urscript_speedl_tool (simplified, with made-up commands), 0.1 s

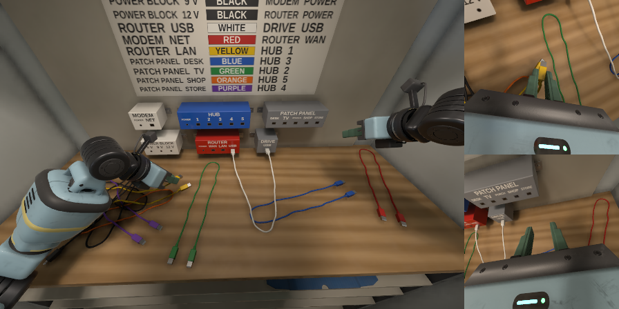R 351 261 403, -7 64 76, 100 1 9, 34. L -188 396 350, 34 82 46, 82 -2 -56, 14. Base. Head 0 40. Camera 484, 0 64 76, 100 0 0

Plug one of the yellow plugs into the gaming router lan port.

right: speedl(in_tool([0.000, 0.000, 0.000, 0.00, 0.00, 0.00]), a=5)
right: rq_move(177)
left: speedl(in_tool([0.134, 0.186, 0.079, 0.52, 0.10, -0.77]), a=5)
left: rq_move(255)
set_base([0.000, 0.000, 0.00])
set_head([0.00, 0.00])
